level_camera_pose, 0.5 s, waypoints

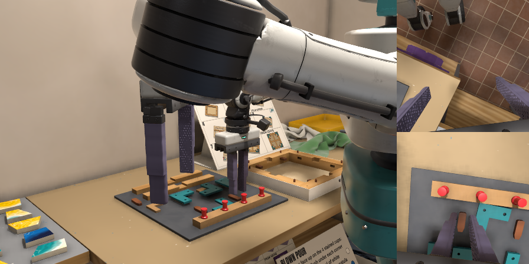R 102 413 1069, 0 100 0, -77 0 -63, 24. L -42 217 608, 0 100 0, -26 0 -97, 128. Base. Camera 458, 0 23 97, 100 2 0
R525603517500600500423500437024 L489554402500600500474500403128 B500500500

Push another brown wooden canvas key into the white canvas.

R525609517499600501423500436024
